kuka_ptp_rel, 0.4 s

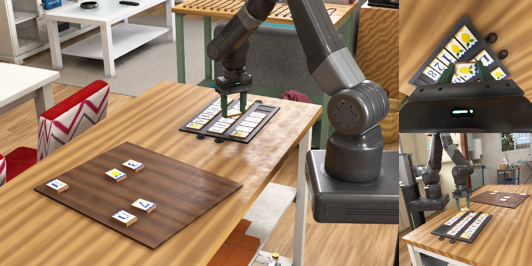R joints 40 43 92 0 44 21, 381 -357 68, 0 0 -100, 88 48 0, 55. Torso joints 456. Camera 353 1395 834, 7 -90 -43, -100 -7 -2

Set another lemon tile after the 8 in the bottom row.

PTP_REL {A1 7.33, A2 1.49, A3 -3.25, A4 -0.20, A5 2.02, A6 9.53}
GRIP(41.6)
